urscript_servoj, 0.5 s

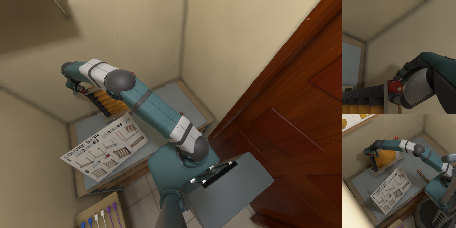R joints -31 50 59 31 -26, 709 384 1143, 22 -17 -96, 63 78 0, 23, tips 13 28 124, 21 65 125, 4 67 124. Torso joints 759. Base. Camera -1 140 1695, 45 -25 -86, -49 -87 0
servoj([-0.5357, 0.8790, 1.0308, 0.5332, -0.4462])
rq_move(193)
set_thumb([0.013, 0.028, 0.124])
set_index([0.021, 0.065, 0.125])
set_middle([0.004, 0.067, 0.124])
set_torso([0.759])
set_base([0.000, 0.000, 0.0000])

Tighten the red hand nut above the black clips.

servoj([-0.5086, 0.9113, 0.9568, 0.6279, -0.0294])
rq_move(237)
set_thumb([0.021, 0.061, 0.111])
set_index([0.020, 0.045, 0.118])
set_middle([0.005, 0.056, 0.122])
set_base([0.000, 0.000, 0.0004])
